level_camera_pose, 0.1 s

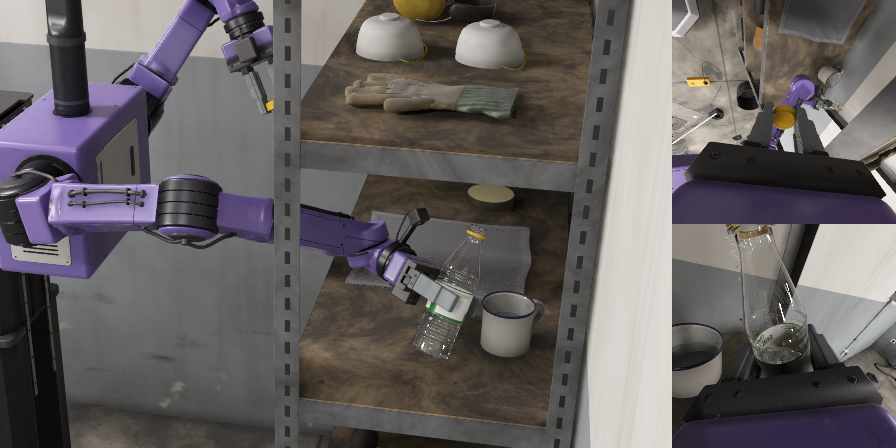R 209 854 1520, 68 12 -72, -60 -48 -64, 59. L -91 631 1804, 38 86 -34, 89 -44 -14, 30. Camera 979, 1 43 90, 100 -2 0
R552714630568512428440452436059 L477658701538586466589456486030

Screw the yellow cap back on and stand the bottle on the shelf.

R551712632569512429435469431054 L477658701538586466589456486023
